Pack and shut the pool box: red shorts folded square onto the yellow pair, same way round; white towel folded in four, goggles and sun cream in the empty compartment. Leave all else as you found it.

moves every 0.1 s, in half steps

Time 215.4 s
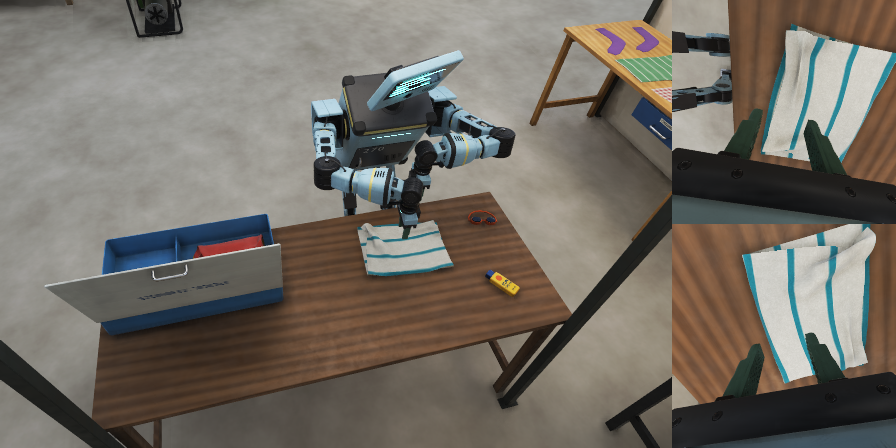C549 R568825521499600502487498599050e496774545 L585824571500600498514498401051e660771590

R516542482503498500500 L469542498496500499500
R516544482503498500500 L469542498494500500500
R515544484503498500500 L473542497494498500500
R514544485503498500500 L474544498494498500500
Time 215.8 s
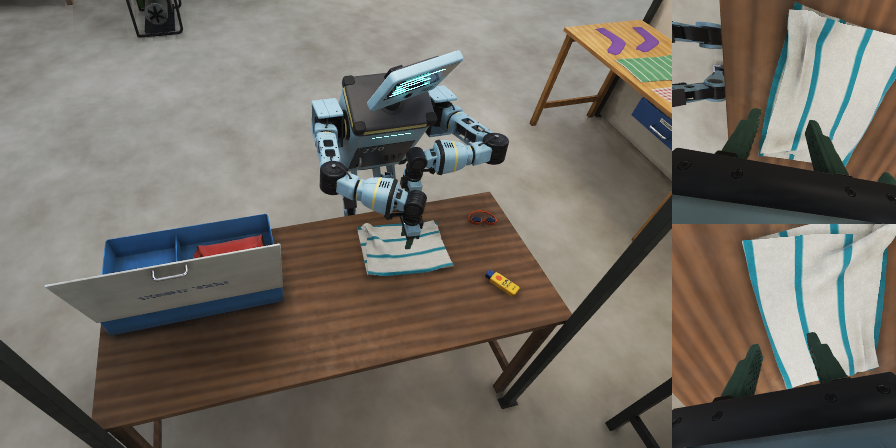C549 R572834517499600504486495599053e501780545 L579833570501600495514495401054e654775586

R514544485503498500500 L474544498
R512546487 L477544498496498499503
R512544490503500500500 L479544497496498499500e477516487
R511546491504500501500 L479546499494500500500e475516488
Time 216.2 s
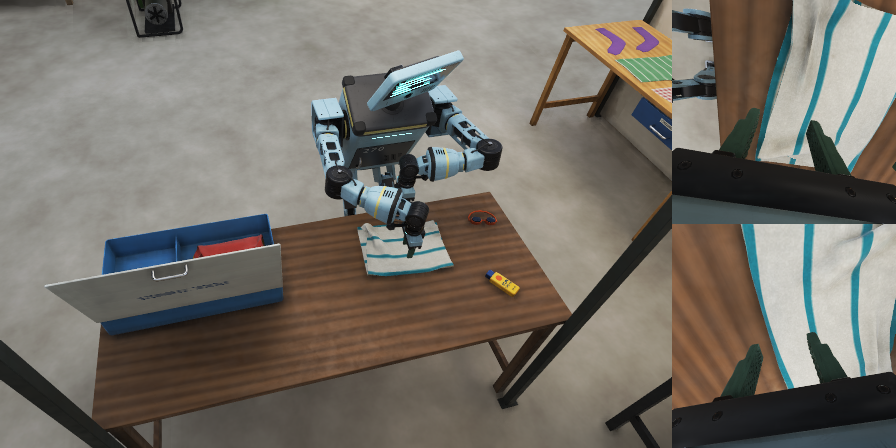C549 R575844514499600507485493599053e506786546 L574843570502600492516492402057e649780583

R511546491504498501500 L480544498494500500500
R511546491503500500500 L480546498494500500500
R508548494504500501500 L481550497496500499500
R507548495504500501500 L486548498496500499500
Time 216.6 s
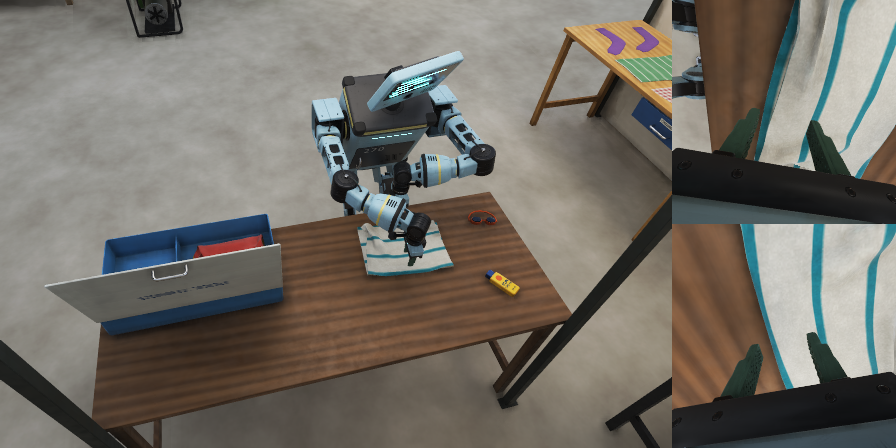C549 R577854513498599510485489598053e512792547 L569853569502599488516488402057e644785581

R506548497 L492548500
R501548499 L497548500497500500500
R500548500500500500500 L500552500
R500546500 L500548500
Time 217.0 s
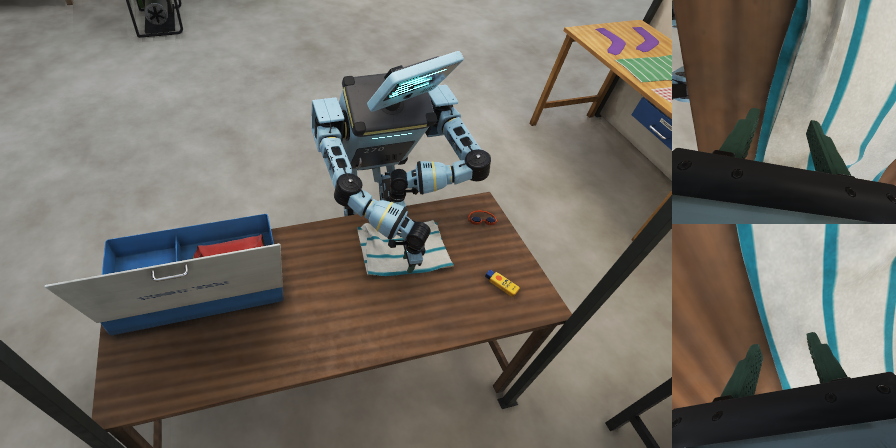C549 R577864512498599512485488598053e515797548 L568864569503599486516486402057e642791580

R500530500 L500530500
hold
hold
hold
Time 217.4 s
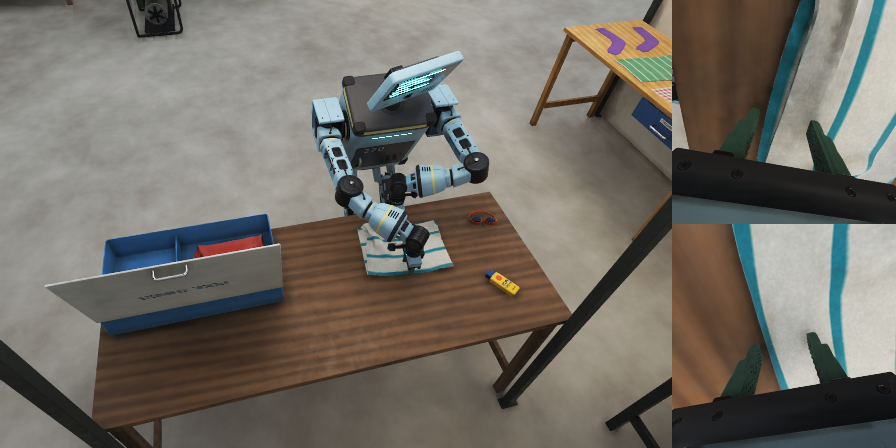C549 R577868512498599512485488598053e516799549 L568868569503599486516486402057e641794580

R500506500 L500508497
R500514500 L501514496
R500518500 L503518494
R500516500 L503516494
